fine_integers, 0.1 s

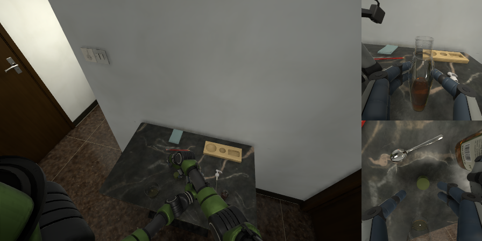R 531 173 72, 0 0 -100, -41 -91 0, 63, tips 0 -41 145, 12 39 147, -12 40 146. L 535 43 98, 97 0 -23, 0 -100 -1, 36, tips 0 27 144, 12 -27 147, -12 -27 147. Base. Camera 110 23 982, 66 19 -72, 27 -96 0
53058,17294,7222,30677,-6645,-15,6298,0,-4053,14548,1152,3939,14692,-1151,3971,14650,53545,4344,9767,-24628,105,-19483,3647,0,2685,14429,1151,-2686,14655,-1151,-2658,14652,0,0,0

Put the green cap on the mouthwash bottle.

53079,17227,5538,30677,-6636,-17,5339,0,-3615,14546,1152,3489,14690,-1152,3522,14647,53481,4387,9597,-24652,97,-19438,2149,0,-602,12934,1151,111,13577,-1152,112,13575,1,14,-1
